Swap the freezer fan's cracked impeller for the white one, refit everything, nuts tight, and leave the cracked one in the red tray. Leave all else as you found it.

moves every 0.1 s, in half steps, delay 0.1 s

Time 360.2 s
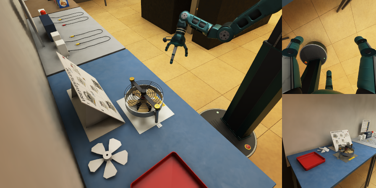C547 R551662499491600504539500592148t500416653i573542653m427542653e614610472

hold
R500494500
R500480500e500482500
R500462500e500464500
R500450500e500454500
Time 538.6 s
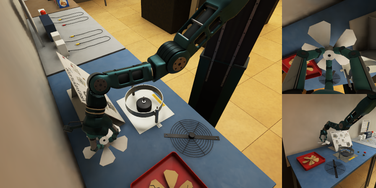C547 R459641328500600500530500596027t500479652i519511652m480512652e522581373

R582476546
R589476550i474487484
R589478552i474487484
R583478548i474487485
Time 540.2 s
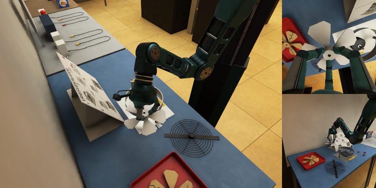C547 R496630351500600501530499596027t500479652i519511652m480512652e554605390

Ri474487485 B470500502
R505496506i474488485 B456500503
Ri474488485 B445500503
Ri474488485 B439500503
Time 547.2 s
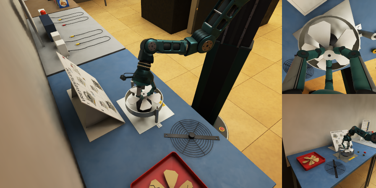C547 R496651396500600500543500591027t500479652i519511652m480512651e566599431

R500500500t499519491i473490486
Rt499519491i473490486
R500500500i473490485m527485482
Ri473490485m526485483
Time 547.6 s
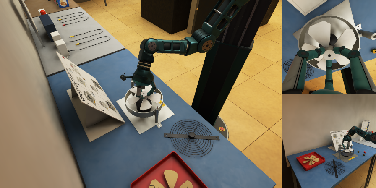C547 R495651396500600500542500591027t500479652i519511652m480512651e566599431

Ri473490485
Ri473490485
R503500501t499519491i473490485
R503504501t499519491i473490486m527485483
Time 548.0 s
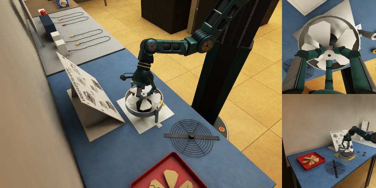C547 R496651396500600500543500591028t500479652i519511652m480512651e566599431

R503506501t499519491i473490485
R503506501i473490485
R503506501i473490485
R503506501i473490485
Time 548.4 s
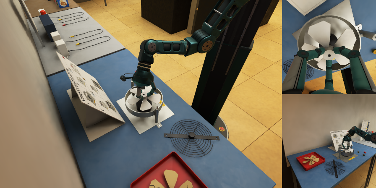C547 R496652396500600500543500591028t500479652i519511652m480512651e566599431

R503506501i473490485
Ri473490485m526485483
R503504501i473490485
Ri473490485
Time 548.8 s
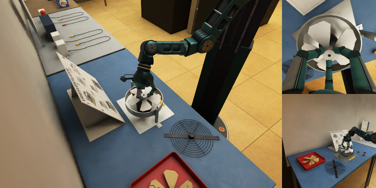C547 R496652396500600500543500591028t500479652i519511652m480512651e567599431

R503502501t499519491i473490486
R503504501t499519491i473490486
Rt499519491i473490486
Rt499519491i473490486m527485483
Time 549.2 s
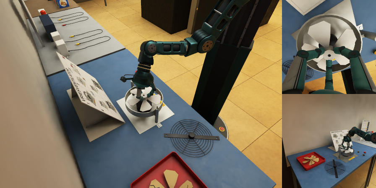C547 R496653396500600500543500591028t500479652i519511652m480512651e567599431

R503502501t499519491i473490486
R503504501t499519491i473490485
Ri473490485
R503502501i473490485
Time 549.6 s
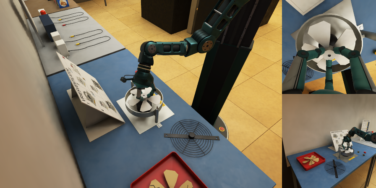C547 R496654396500600500543500590028t500479652i519511652m480512651e567599431

R503504501i473490485m526485483
Ri473490485
Rt499519491i473490486
R503502501t499519491i473490486
